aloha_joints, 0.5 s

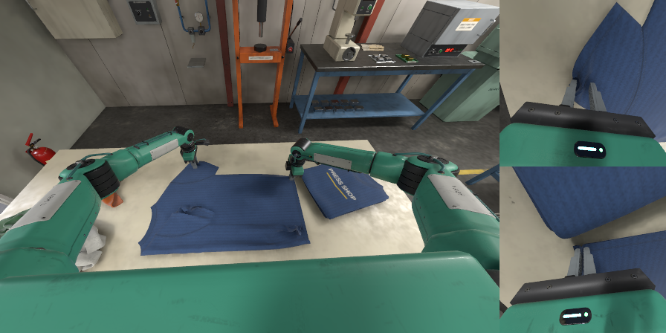R joints 64 39 -91 83 -109 70 -42, 609 -244 815, 0 0 -100, -100 1 0, 5. L joints 65 27 -84 54 75 -72 -62, 722 265 814, 0 -1 -100, -100 0 0, 25. Torso joints 741. Base. Head -3 52. Camera 131 -4 1525, 62 -3 -79, -5 -100 0
[1.126, 0.471, -1.472, 0.938, 1.314, -1.251, -1.084, 0.23, 1.110, 0.685, -1.594, 1.455, -1.906, 1.218, -0.725, 0.05, 0.741, 0.000, 0.000, 0.000, -0.050, 0.900]

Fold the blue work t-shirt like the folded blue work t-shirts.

[1.121, 0.482, -1.476, 0.961, 1.305, -1.250, -1.068, 0.16, 1.109, 0.684, -1.594, 1.453, -1.905, 1.217, -0.726, 0.05, 0.741, 0.000, 0.000, 0.000, -0.052, 0.899]
